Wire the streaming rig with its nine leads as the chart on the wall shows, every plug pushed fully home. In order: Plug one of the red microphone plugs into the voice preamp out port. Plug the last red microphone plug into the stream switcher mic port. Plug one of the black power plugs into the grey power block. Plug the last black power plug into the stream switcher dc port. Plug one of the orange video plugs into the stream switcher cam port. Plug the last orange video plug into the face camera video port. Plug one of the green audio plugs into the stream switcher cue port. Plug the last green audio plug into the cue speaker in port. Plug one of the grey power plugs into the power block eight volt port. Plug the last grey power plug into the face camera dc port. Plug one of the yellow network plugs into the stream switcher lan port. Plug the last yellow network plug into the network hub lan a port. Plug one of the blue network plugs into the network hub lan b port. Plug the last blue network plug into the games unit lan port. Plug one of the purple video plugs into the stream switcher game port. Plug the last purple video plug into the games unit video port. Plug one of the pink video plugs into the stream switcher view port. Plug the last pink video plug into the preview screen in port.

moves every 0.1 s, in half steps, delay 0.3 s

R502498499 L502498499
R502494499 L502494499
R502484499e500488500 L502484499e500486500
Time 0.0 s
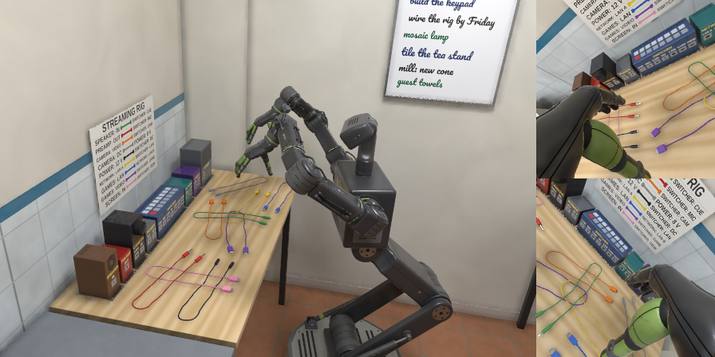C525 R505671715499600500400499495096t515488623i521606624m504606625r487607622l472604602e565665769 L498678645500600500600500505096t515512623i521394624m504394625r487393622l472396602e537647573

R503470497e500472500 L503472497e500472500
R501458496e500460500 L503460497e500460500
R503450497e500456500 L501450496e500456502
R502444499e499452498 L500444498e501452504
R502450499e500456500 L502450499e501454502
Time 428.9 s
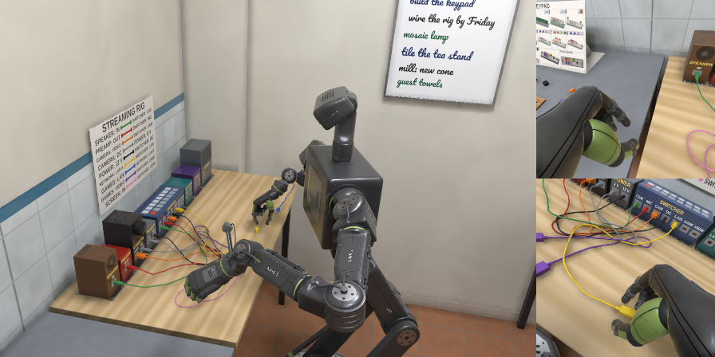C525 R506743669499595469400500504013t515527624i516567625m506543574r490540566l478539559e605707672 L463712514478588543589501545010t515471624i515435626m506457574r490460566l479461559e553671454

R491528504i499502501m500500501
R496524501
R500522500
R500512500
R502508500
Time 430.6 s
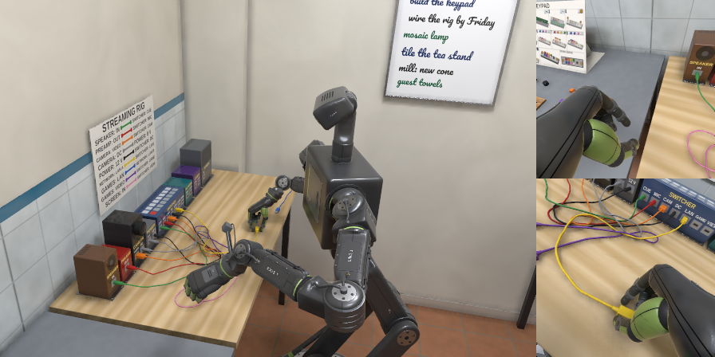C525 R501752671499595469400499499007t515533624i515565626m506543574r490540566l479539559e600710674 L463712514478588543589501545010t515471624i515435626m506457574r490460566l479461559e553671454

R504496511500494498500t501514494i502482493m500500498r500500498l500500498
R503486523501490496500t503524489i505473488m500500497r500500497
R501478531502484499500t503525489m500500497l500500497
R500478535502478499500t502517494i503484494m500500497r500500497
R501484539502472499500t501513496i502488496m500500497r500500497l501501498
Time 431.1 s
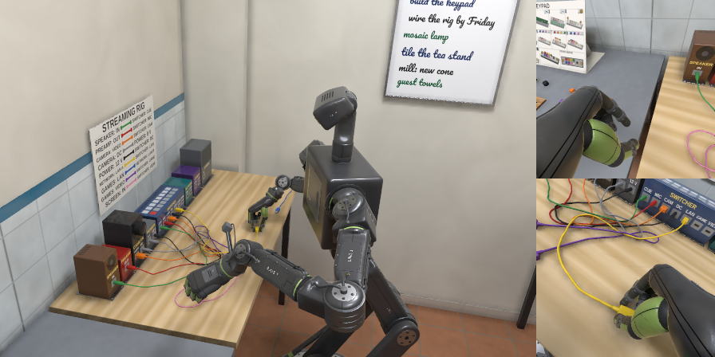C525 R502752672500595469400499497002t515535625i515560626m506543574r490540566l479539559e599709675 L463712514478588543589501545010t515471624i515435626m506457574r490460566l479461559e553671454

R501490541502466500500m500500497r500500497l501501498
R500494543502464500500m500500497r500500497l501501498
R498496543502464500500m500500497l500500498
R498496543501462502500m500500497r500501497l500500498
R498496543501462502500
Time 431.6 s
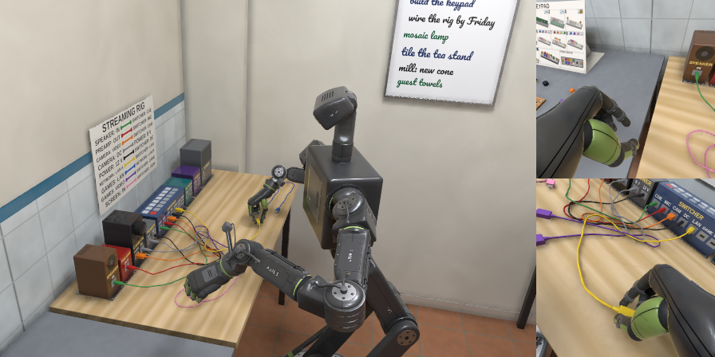C525 R502748682508596473403501475002t515535624i516560626m506544569r490540561l479540555e594704687 L463712514478588543589501545010t515471624i515435626m506457574r490460566l479461559e553671454

R499496541503464503500m500500497l500501498
R497496538503464503500r499501498
R492498535502462500500
R486500532502462500500m500501498r499501499l500501499
R483502531501464502500
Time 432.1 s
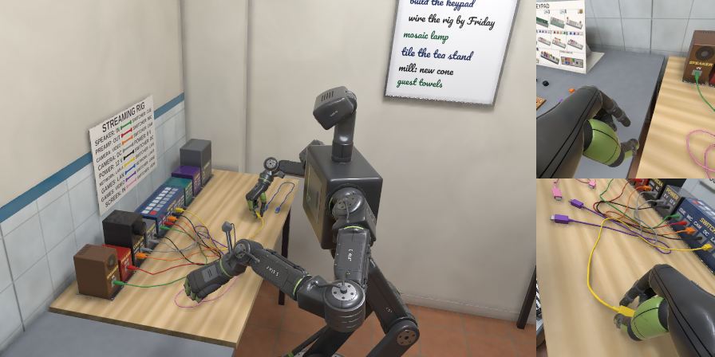C525 R502747693515597479417500444002t515535624i516560626m506544565r491541558l479541552e585699697 L463712514478588543589501545010t515471624i515435626m506457574r490460566l479461559e553671454

R483500529500464502500
R483500529500462502500
R485500529501462502500
R483500529501464502500
R480502526501464502500
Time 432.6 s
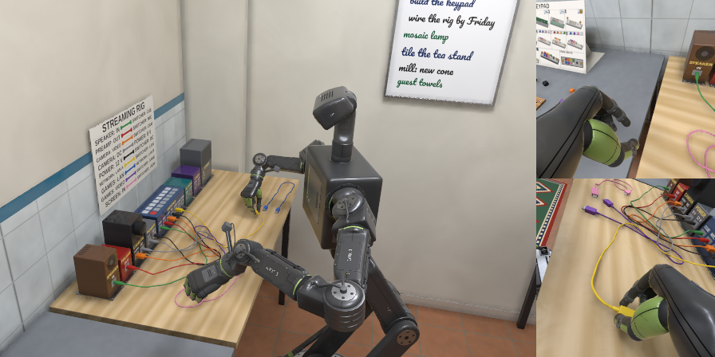C525 R499747702519597486441500419003t515535624i516560626m506545562r490542556l478542551e570695705 L463712514478588543589501545010t515471624i515435626m506457574r490460566l479461559e553671454

R470504522500464502500
R459508519500464502500
R453508518501468502500t502515495i502486495r500501500
R451508515501472504500t502519493i503482493
R455510510501476504500i503483494
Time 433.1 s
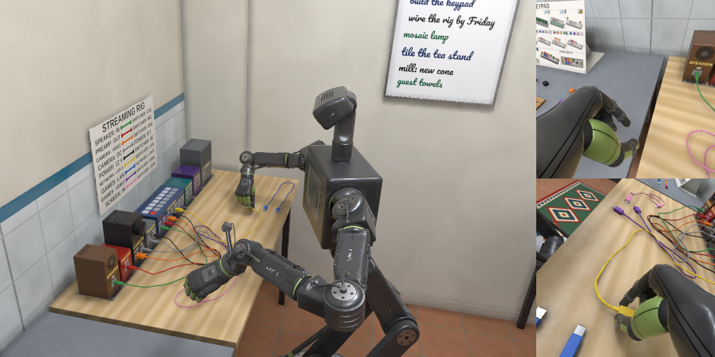C525 R493749710521598493472500404003t515535624i516560626m506545562r490542556l478542551e553690710 L463712514478588543589501545010t515471624i515435626m506457574r490460566l479461559e553671454

R457512507501480502500t502514496i502488496
R467512503500486500500
R473510500500492500500t502515495i503486495
R484510498501496502500t500517494i503483494
Rt499520492i503480492
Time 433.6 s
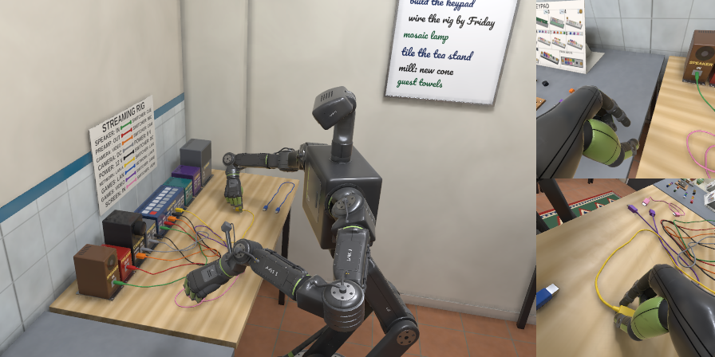C525 R481752714520598499496500400002t515535624i516560626m506545562r490543556l478542551e532691707 L462712514478588543589501545010t515471624i515435626m506457574r490460566l479461559e553671454

Rt499523491i503478491
Rt500525489i504475489
Rt500528487i502473487
Rt500526488i500472487
Rt502527488
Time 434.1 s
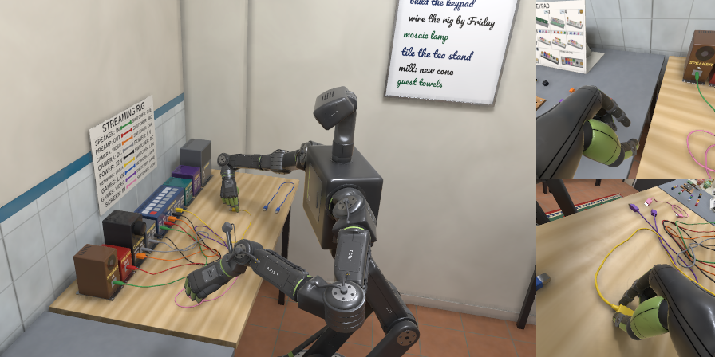C525 R477752715520598500500500400002t517536624i519560626m506545562r490543556l478542551e526691704 L463712514478588543589501545010t515471624i515435626m506457574r490460566l479461559e553671454

Rt502522491i504478491
Rt501509497i501491497
Rt500499500i498501500
Rt500497500i495503499
Rt500495500i497504499
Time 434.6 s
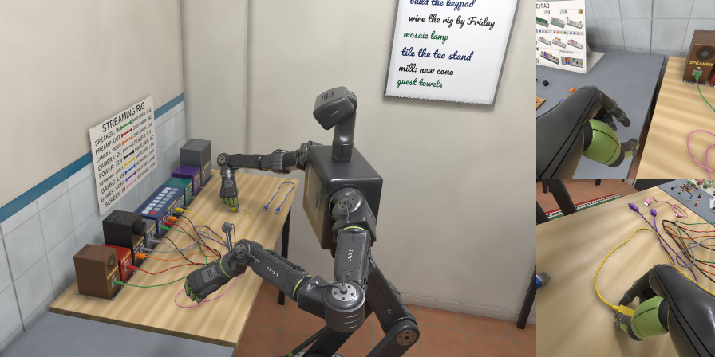C525 R477752715520598500500500400001t516536624i518560626m506545562r490543556l478542551e525691704 L463712514478588543589501545010t515471624i515435626m506457574r490460566l479461559e553671454

Rt500492500i498507499m500498503r500500503l500499501
Rt500491501i498506500m500499507r500499504l501498505
Rt499489502i498506501m500499505r500496505l500498504
R502506499t498489502i498506501m500500507r500498505l501498506
R502492499t498489502r500501504
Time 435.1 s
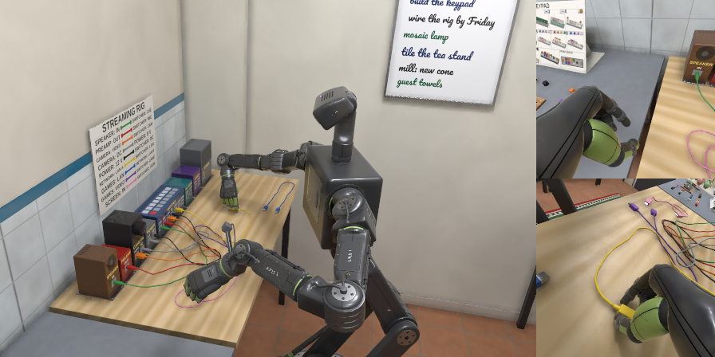C525 R477753715520598500500500400005t516534623i516563624m506544563r490543557l478542551e525691704 L463712514478588543589501545010t515471624i515435626m506457574r490460566l479461559e553671454

R502474500t498489502i499505501m500500505r500501503l501500504
R502452500t500505499i501495499r500500502e514474518
R504438499t502520495i503483496m500501499r500499499l500500499e515462526
R504430499t501507499i501496499m500501501r500499501l500499500e515456526
R503428497t501511497i501491497m500500499r500500499l500500499e515450524
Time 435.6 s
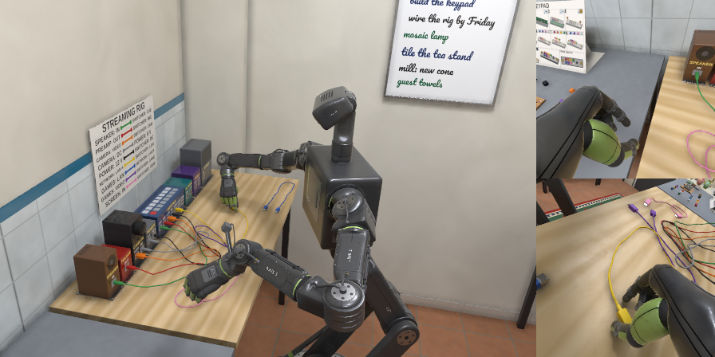C525 R477751715520598500500500400019t515523625i514570625m507543572r490541564l479539558e527691705 L462712514478588543589501545010t515471624i515435626m506457574r490460566l479461559e553671454

R502436499t499491502i499507502m500500502r500500502l500500501e510456519
R502452499e504474511
R502474499e501490504
Re500496502
hold
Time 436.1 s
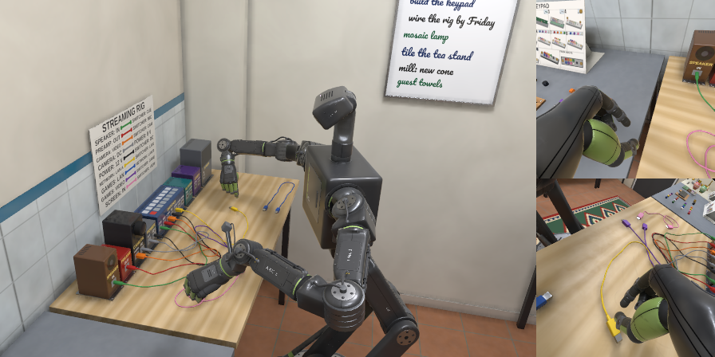C525 R477734715520598500500500400000t516536622i516559623m507543573r490540565l479539559e531679711 L462712514478588543589501545010t515471624i515435626m506457574r490460566l479461559e553670454

hold
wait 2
R503496497
R505496497
hold
R504496499
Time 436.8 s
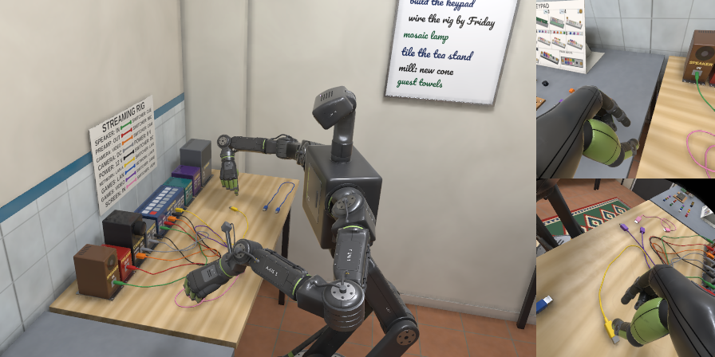C525 R477731715520598500500500400013t515527624i516566625m507544574r490540566l478539559e531677712 L462712514478588543589501545010t515471624i515435626m506457574r490460566l479461559e553671454

hold
hold
R502498499500506498500t500498500i499503500
R502498500500516498500
R505498503500524498500
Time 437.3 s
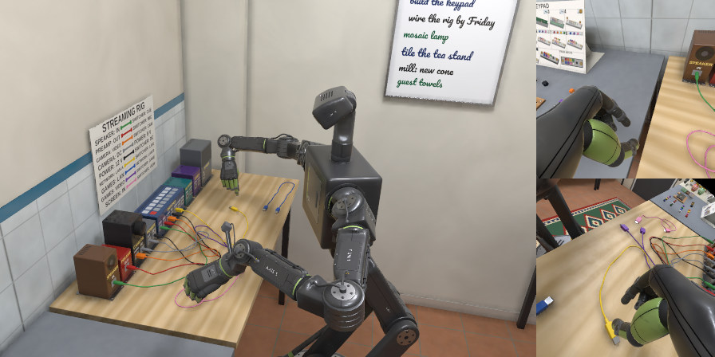C525 R477730715520598500500500400013t515527624i516566625m507544574r490540566l478539559e532677712 L462712514478588543589501545010t515471624i515435626m506457574r490460566l479461559e553671454

R507498506500530498500
R505498505499536498500
R505498503499538498500
R505498503500540498500
R505498505500540498500
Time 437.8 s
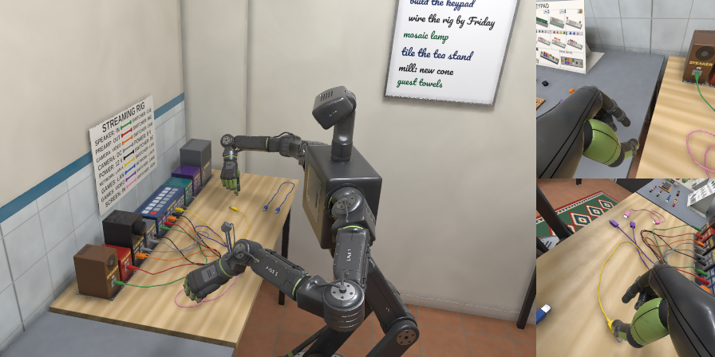C525 R478731715521598497484500401016t515525624i515569625m507544574r490540566l478539559e535675713 L462712514478588543589501545010t515471624i515435626m506457574r490460566l479461559e553670454

R505498505499538498500
R505498503499538498500
R507498506500538498500
R507498506500538498500
R505498505499538498500
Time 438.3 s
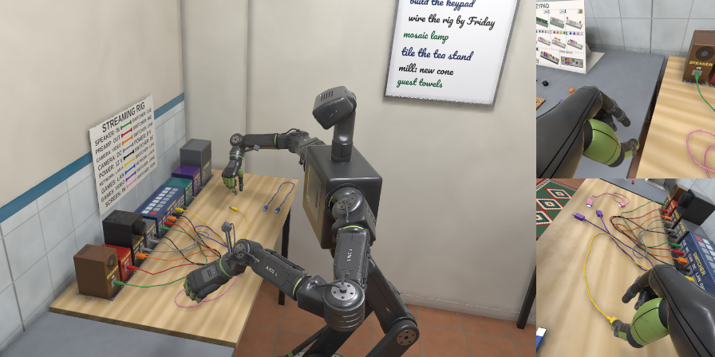C525 R478731716520597487450499413016t515525624i515569625m507544574r490540566l478539559e544672716 L462712514478588543589501545010t515471624i515435626m506457574r490460566l479461559e553671454

R505500503499538498500
R505500503499540498500
R505498503499538498500
R505498503499538498500
R505498503499538498500e541510491
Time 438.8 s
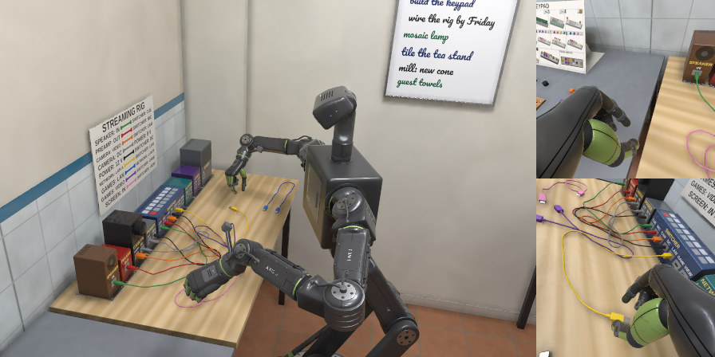C525 R479731718516596479423500437016t515525624i515569625m507544574r490540566l478539559e555680714 L462712514478588543589501545010t515471624i515435626m506457574r490460566l479461559e553671454

R507498504499538498500
R505498503498538500500
R505500503498538500500
R505500503498538500500
R505498503498538500500e533524481
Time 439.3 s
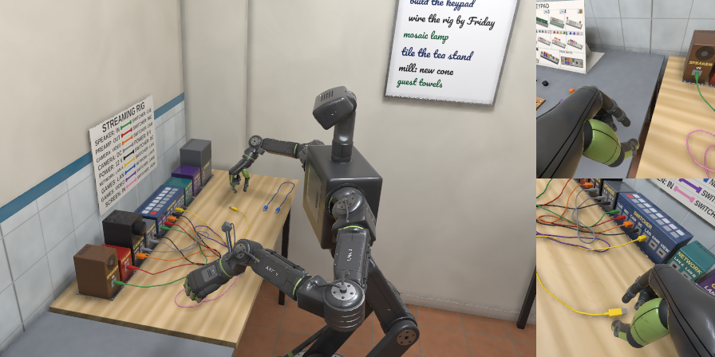C525 R480731719510596473405500468016t515525624i515569625m507544574r490540566l478539559e566684712 L462712514478588543589501545010t515471624i515435626m506457574r490460566l479461559e553671454

R506498501498540500500
R506498501498540500500e532522479
R505500503498538500500
R503500503498538501500
R506500501498538500500e522530474
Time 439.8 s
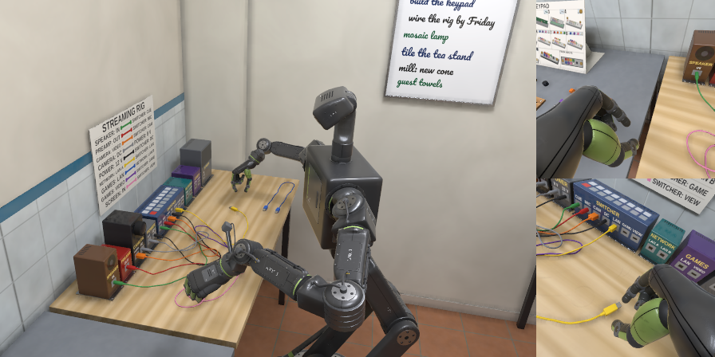C525 R481731720499595468400500504016t515525624i515569625m507544574r490540566l478539559e575689707 L463712514478588543589501545010t515471624i515435626m506457574r490460566l479461559e553671454

R506498501498538500500
R503498503498536500500
R504498501500524500500
R502500499
hold
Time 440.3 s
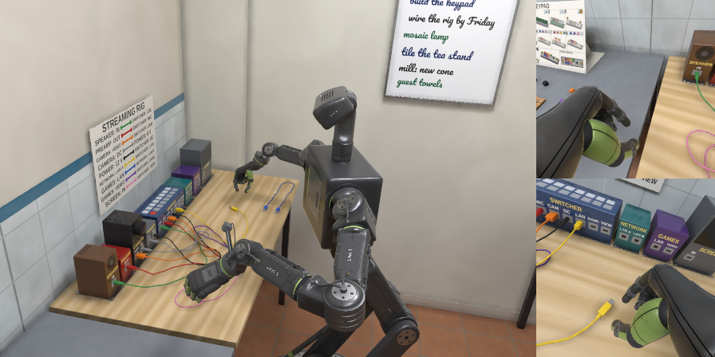C525 R482731721487594468408500538016t515525624i515569625m507544574r490540566l478539559e581695701 L463712514478588543589501545010t515471624i515435626m506457574r490460566l479461559e553671454

hold
hold
hold
R498498500
hold
hold
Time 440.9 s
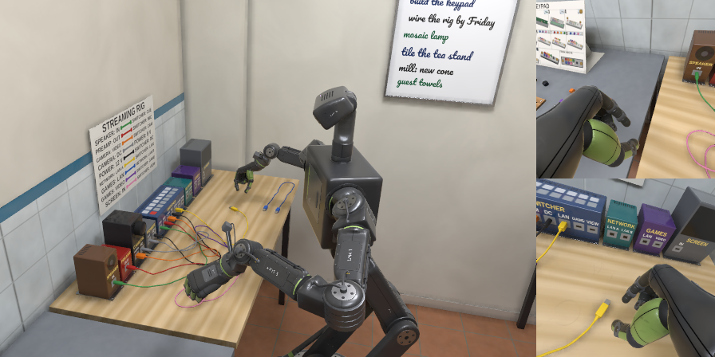C525 R482731722484594470412500548016t515525624i515569625m507544574r490540566l478539559e583696700 L463712514478588543589501545010t515471624i515435626m506457574r490460566l479461559e553671454

hold
R502498500500516502500
R504498501498532501500
R506500501498538501500
R506500501500538502500
R506500501500540502500
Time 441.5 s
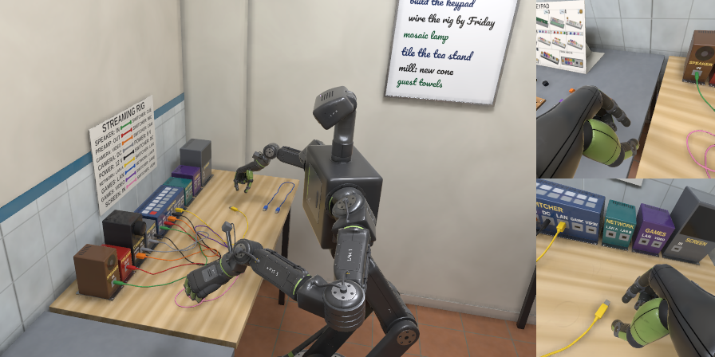C525 R482731722482594470414500551016t515525624i515569625m507544574r490540566l478539559e583696700 L463712514478588543589501545010t515471624i515435626m506457574r490460566l479461559e553671454

R504498501498540500500
R504498501498538500500
R504498501500538502500
R504500501500538502500
R504500501500538502500
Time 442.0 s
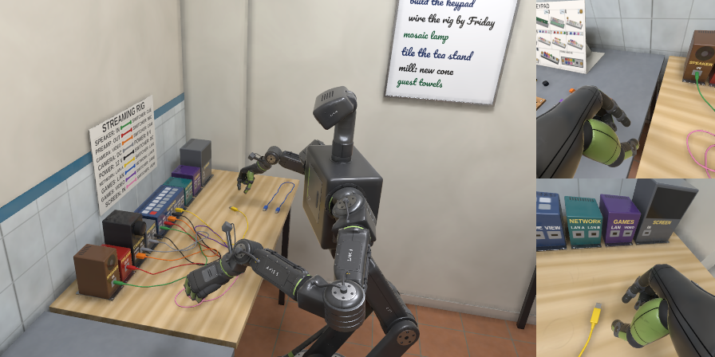C525 R483731723471593477438500579016t515525624i515569625m507544574r490540566l478539559e585702694 L463712514478588543589501545010t515471624i515435626m506457574r490460566l479461559e553671454

R504500501500538502500
R504500501501538502500
R504500501501540502500
R503500503500540502500
R505500505499538504500
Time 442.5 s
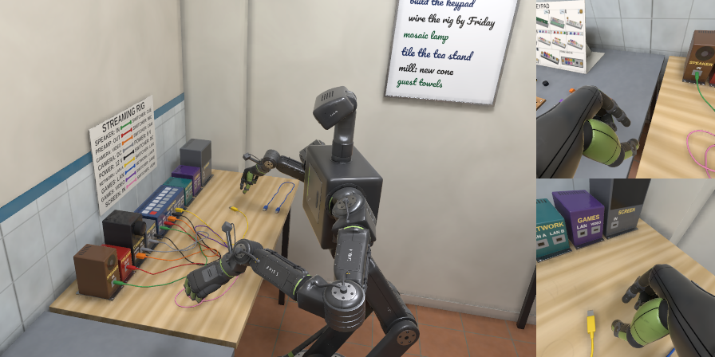C525 R484731724462592487469500595016t515525624i515569625m507544574r490540566l478539559e582710689 L463712514478588543589501545010t515471624i515435626m506457574r490460566l479461559e553671454

R507504506501536506500
R509506506503536507500
R510504509502538509500e479520483
R512506511502538509500
R511508513502538509500
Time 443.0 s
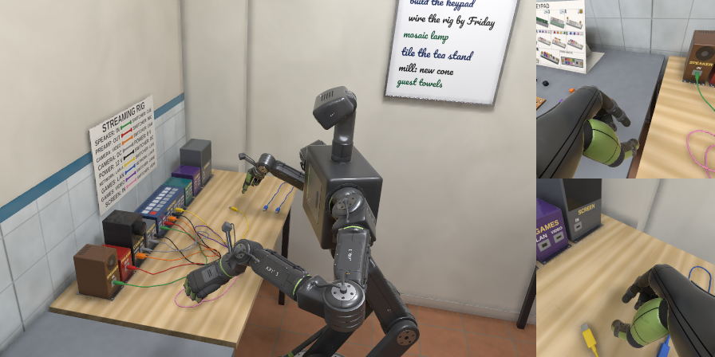C525 R485732725456590502505500600016t515525624i515569625m507544574r490540566l478539559e576717684 L463712514478588543589501545010t515471624i515435626m506457574r490460566l479461559e553671454

R511508513504536509500
R509506512506536510500
R510506511506538510500
R510508511506538510500e473514483
R510508511506534508500
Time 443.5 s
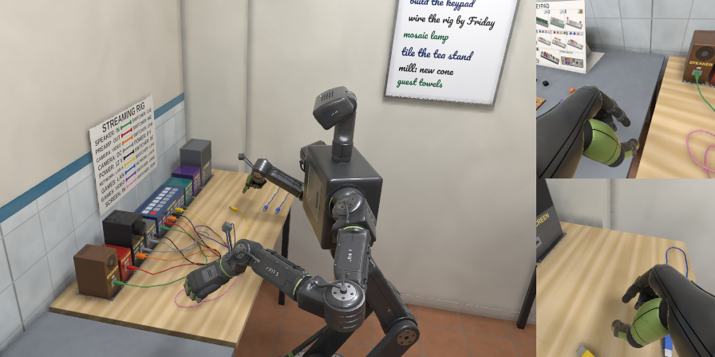C525 R488734729452586520539500592016t515525624i515569625m507544574r490540566l478539559e570723678 L463712514478588543589501545010t515471624i515435626m506457574r490460566l479461559e553671454

R508506510507532506500
R506504508505524505500
R504502507503516503500
hold
R502498500500504500500
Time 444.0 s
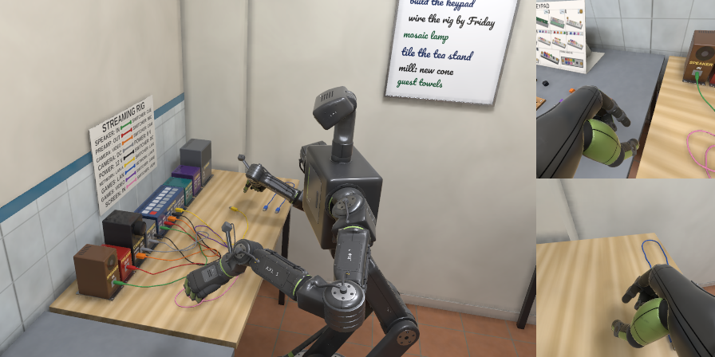C525 R491736733455580540566500575016t515525624i515569625m507544574r490540566l478539559e563727674 L463712514478588543589501545010t515471624i515435626m506457574r490460566l479461559e553671454

hold
R500498500
hold
hold
hold
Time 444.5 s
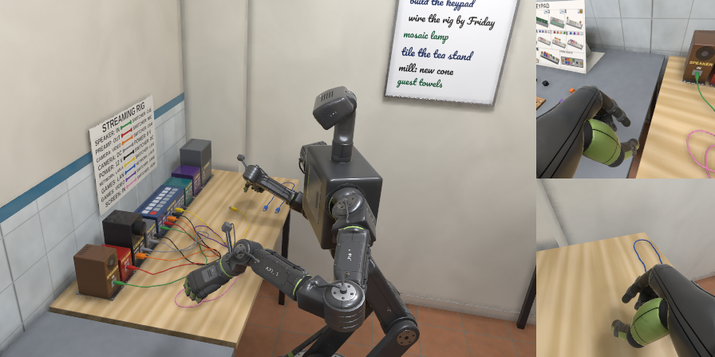C525 R491736734458579544572500569016t515525624i515569625m507544574r490540566l478539559e561728673 L463712514478588543589501545010t515471624i515435626m506457574r490460566l479461559e553671454

R501500502
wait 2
R500498500
hold
B500504505
B500516519
B500530535
B500537544
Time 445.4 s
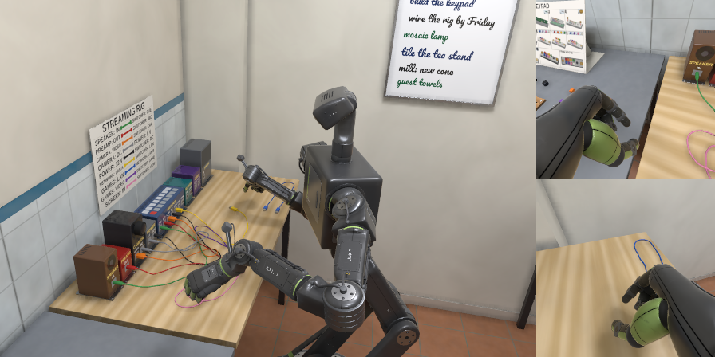C525 R491736734458579544572500569016t515525624i515569625m507544574r490540566l478539559e560728673 L463712514478588543589501545010t515471624i515435626m506457574r490460566l479461559e553671454

B500535541
B500524528
hold
hold
hold
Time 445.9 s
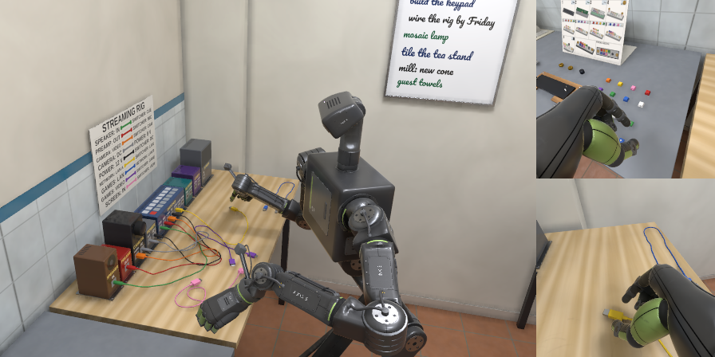C525 R476735706452579539563499578016t515525624i515569625m507544574r490540566l478539559e553728657 L476713483473587540583500556010t515471624i515435626m506457574r490460566l479461559e572670438

hold
hold
hold
hold
hold
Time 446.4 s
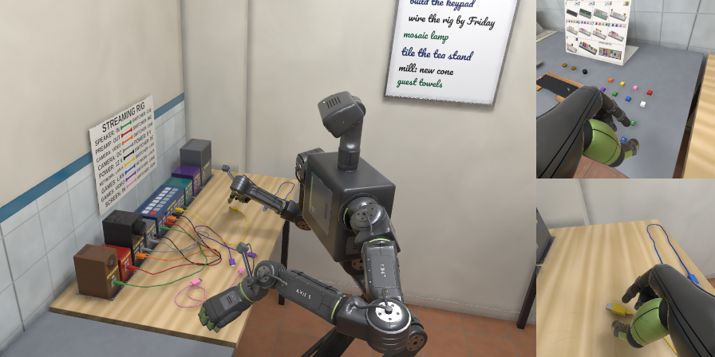C525 R474737707452579538562500578016t515525624i515569625m507544574r490540566l478539559e552728655 L476712485472588539583501556010t515471624i515435626m506457574r490460566l479461559e574671437

hold
hold
R504514511t500502500i500498500
R505530522t501511498i502490498m500500498r500500498l501500499
R507540530t501505499i501496499m499500500r500500499l501500500
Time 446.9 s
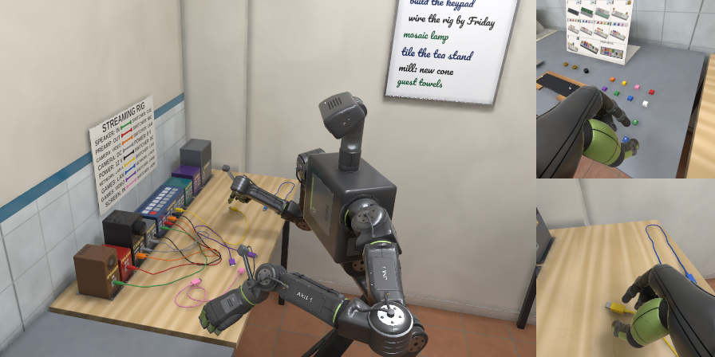C525 R475736706452579538562500578016t515525624i515569625m507544574r490540566l478539559e552728654 L476712484472588539583501556010t515471624i515435626m506457574r490460566l479461559e574671436

R509544533t501513497i502488497m500500498r500500498l500501498
R508544527t500494502i499505502m500500501r500500501l500500501
R506540518t499493502e512498501
R504534509
R501526504
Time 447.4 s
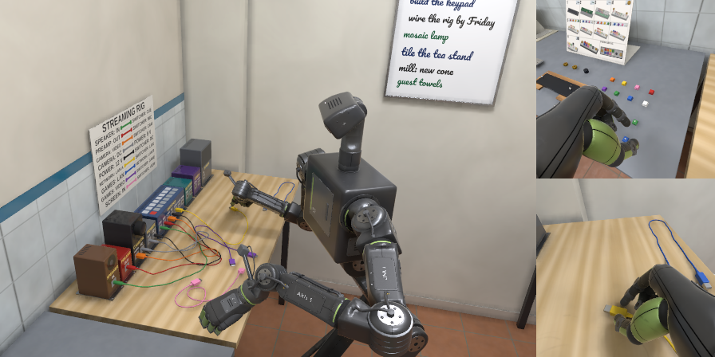C525 R476746713452579538562500578001t516535622i517559623m506544573r490540564l479539558e554728654 L476712484472588539583501556010t515471624i515435626m506457574r490460566l479461559e574671436

R500516500
hold
R500506498500500500500
Ri499501499
Rt499505500i500494500
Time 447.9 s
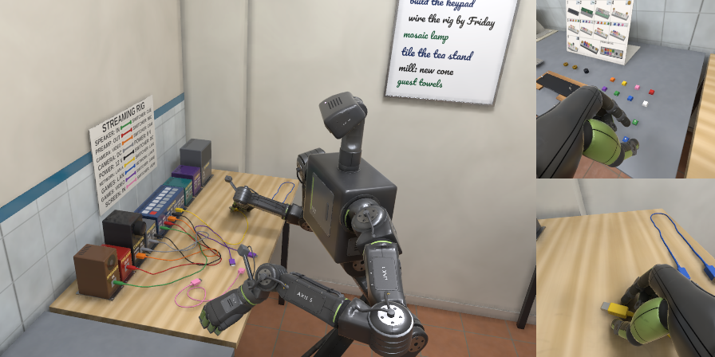C525 R476752715452579538562500578014t516527624i516567626m506544574r490540566l479539560e556728653 L476712484472588539583501556010t515471624i515435626m506457574r490460566l479461559e574671436

R501506496i500495500
Rt499505500
R501506496t499505500i500492500
Rt499505500
Rt499505500i501492500
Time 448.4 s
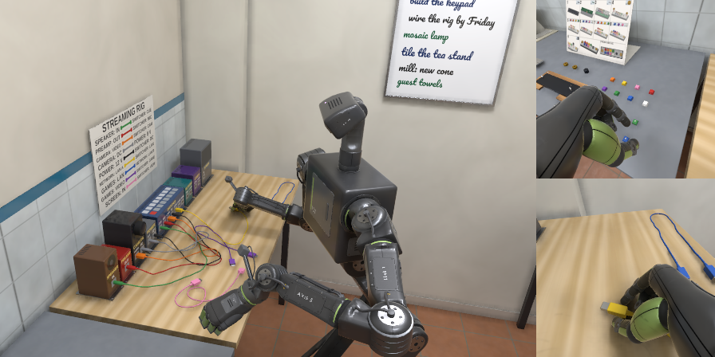C525 R476752714451578539562500578009t516530625i516564626m506544574r490540566l479539560e556728653 L476712484472588539583501556010t515471624i515435626m506457574r490460566l479461559e574671436

Rt499501499i500493498
Rt500512496i502484494m500500499r500500499l500500499
Rt501522491i504475489m500500497r500500497l500500497
Rt503530487i506471486l501500497
R500502498498498500500m500500497r500500497
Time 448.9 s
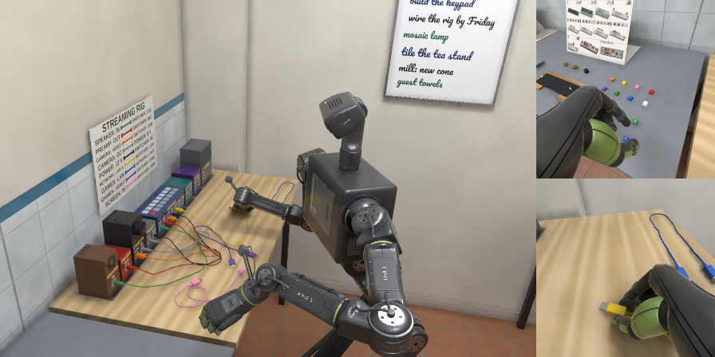C525 R477752714452578539562499578004t516533625i516559627m506544574r490540566l479539560e556728653 L476712484472588539583501556010t515471624i515435626m506457574r490460566l479461559e574671436

R500488498m500500497r500500497l501501497
R500470500t502528488m500500497
R498452501t502525490i505474488m500500497r500500497l500500498
R496446501t501516494i503482493m500500497r500500497l500500498e489492520
R481446504498492500500t501513496i503486495m500500497l500500498
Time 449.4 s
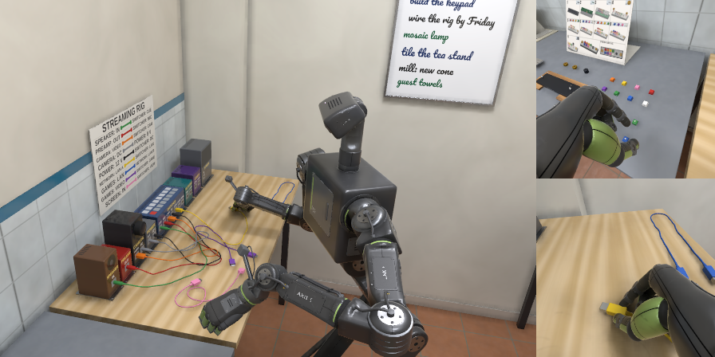C525 R476751714451579538561500579002t516534624i516558626m507544569r490540561l479540555e556728653 L476712484472588539583501556010t515471624i515435626m506457574r490460566l479461559e574671436

R467450509498486500500m500500497r500501497l500501498
R463464510498486500500t501514495m500500497
R470482507500488498500i501486495l500501499
R476494505500488500500
R476496505500488500500m500501499r499502499l500501499
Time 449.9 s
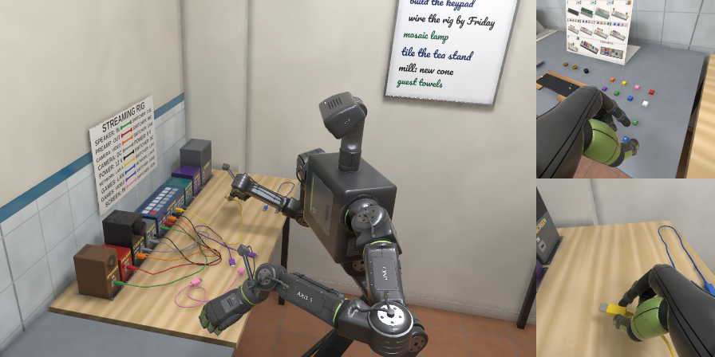C525 R471737715449579534556501583003t516533624i517558626m507544565r490541557l479540552e552726658 L476712484472588539583501556010t515471624i515435626m506457574r490460566l479461559e574671436

R463496508498484500500e485488519
R448496511498478500500e478482526
R442498513498476500500t502516495i503485494e474482525
R446502512499478498500t502519494i503482493e475484521
R461502509500484500500t502522492i504479491e482488514
